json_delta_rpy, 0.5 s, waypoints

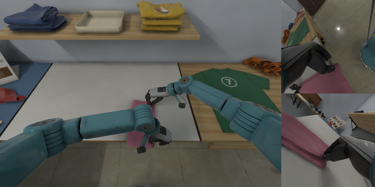R 550 -53 32, 5 30 -95, 16 94 31, 0, tips 17 38 126, 19 54 126, 4 50 126. L 337 -70 27, 4 21 -98, -7 98 21, 28, tips 15 -25 124, 21 -68 125, 4 -68 125. Base. Head 0 50. Camera 130 0 607, 65 0 -76, 0 -100 0

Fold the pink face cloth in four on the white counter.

{"right": {"thumb": {"thumb_x": 0.8, "thumb_y": 26.9, "thumb_z": -10.3}, "index": {"index_x": 0.2, "index_y": -15.7, "index_z": -6.3}, "middle": {"middle_x": 0.7, "middle_y": -8.7, "middle_z": -4.8}}, "left": {"position": {"x": -0.6, "y": -6.3, "z": 9.5}, "rotation": {"roll": 0.0, "pitch": -0.1, "yaw": 0.0}, "grip": 0.50, "thumb": {"thumb_x": 0.0, "thumb_y": 12.0, "thumb_z": 0.0}, "index": {"index_x": 0.0, "index_y": -12.0, "index_z": 0.0}, "middle": {"middle_x": 0.0, "middle_y": -12.0, "middle_z": 0.0}}, "head": {"pan": 0.0, "tilt": -0.1}}
